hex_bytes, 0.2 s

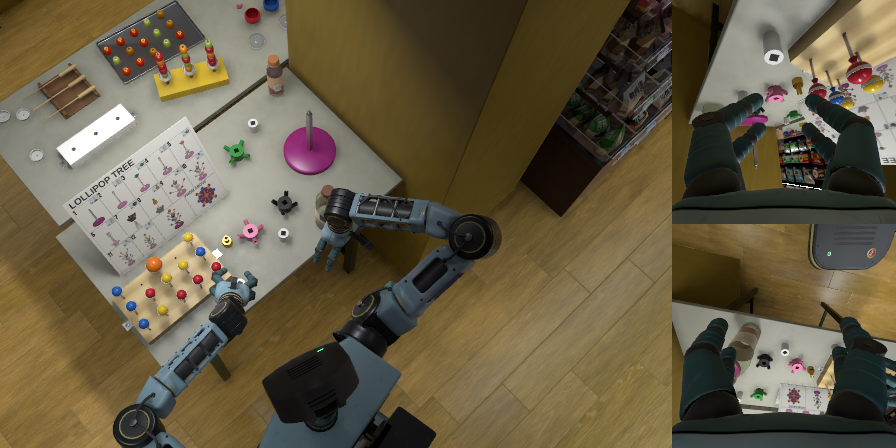R 49 1654 614, 0 100 0, -58 0 -81, 112, tips 19 -66 131, 19 66 131, -19 66 131, -19 -66 131. L -214 1756 549, -5 75 66, -98 -15 10, 42, tips 19 29 131, 19 -29 131, -19 -29 131, -19 29 131. Base. Camera 1897, 2 93 37, 100 -3 0

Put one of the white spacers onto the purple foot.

8008008008008008000008008008008008008008008008008008008008727E28C87FF7A76F39D8800800800800800800800800800800800800800800800
